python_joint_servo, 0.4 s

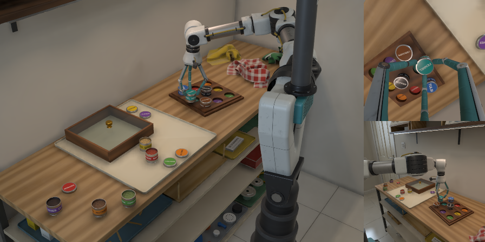R joints 112 68 -119 97 95 -76 22, 570 -485 77, 2 1 -100, 100 8 2, 46, tips 0 -28 198, 27 16 199, -24 15 199. Torso joints 304. Base. Camera -211 1107 1047, 39 -75 -54, -89 -46 0
arm.servo_j([1.958, 1.190, -2.080, 1.691, 1.658, -1.323, 0.380])
arm.gripper.move(0.046)
arm.move_thumb(0.000, -0.028, 0.198)
arm.move_index(0.027, 0.016, 0.199)
arm.move_middle(-0.024, 0.015, 0.199)
torso.move(0.304)
base.move(0.000, 0.000, 0.000)

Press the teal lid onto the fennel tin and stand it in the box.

arm.servo_j([1.957, 1.202, -2.102, 1.615, 1.666, -1.311, 0.292])
arm.gripper.move(0.031)
arm.move_thumb(0.000, -0.010, 0.193)
arm.move_index(0.002, 0.001, 0.191)
arm.move_middle(-0.002, 0.002, 0.191)
